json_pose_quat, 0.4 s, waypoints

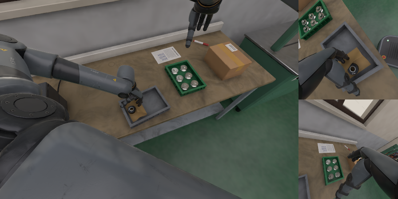R 583 65 1266, 0 0 -100, 100 0 0, 96, tips 17 -13 122, 29 106 123, 6 107 125, -18 107 121. L 383 263 913, -41 32 -85, -69 51 52, 90, tips 17 6 124, 28 -100 124, 6 -100 125, -17 -100 121. Camera 111 28 1545, 47 21 -86, 41 -91 0
{"right": {"position": [0.583, 0.065, 1.266], "rotation": [0.000, -0.707, -0.707, 0.000], "gripper": 0.096, "thumb": [0.017, -0.013, 0.122], "index": [0.029, 0.106, 0.123], "middle": [0.006, 0.107, 0.125], "ring": [-0.018, 0.107, 0.121]}, "left": {"position": [0.383, 0.263, 0.913], "rotation": [0.115, 0.431, -0.861, -0.246], "gripper": 0.090, "thumb": [0.017, 0.006, 0.124], "index": [0.028, -0.100, 0.124], "middle": [0.006, -0.100, 0.125], "ring": [-0.017, -0.100, 0.121]}}

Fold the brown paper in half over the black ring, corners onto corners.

{"right": {"position": [0.583, 0.064, 1.265], "index": [0.029, 0.106, 0.124]}, "left": {"position": [0.386, 0.261, 0.895], "rotation": [0.118, 0.426, -0.862, -0.247], "gripper": 0.089, "index": [0.029, -0.100, 0.125], "middle": [0.006, -0.099, 0.124]}}
